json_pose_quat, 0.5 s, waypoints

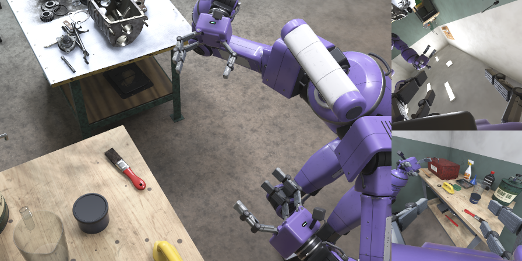R 453 -195 267, 68 66 -33, 69 -72 -3, 128. L 526 196 256, 27 -92 29, 89 36 30, 128. Camera 992 798 1335, -30 -58 -76, -88 47 0
{"right": {"position": [0.453, -0.195, 0.267], "rotation": [0.226, -0.759, -0.296, -0.534], "gripper": 0.128}, "left": {"position": [0.526, 0.196, 0.256], "rotation": [0.710, 0.427, 0.417, -0.374], "gripper": 0.128}}

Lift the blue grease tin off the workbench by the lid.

{"right": {"position": [0.634, -0.140, 0.198], "rotation": [0.144, -0.869, -0.271, -0.388]}, "left": {"position": [0.529, 0.084, 0.174], "rotation": [0.790, 0.243, 0.258, -0.501]}}
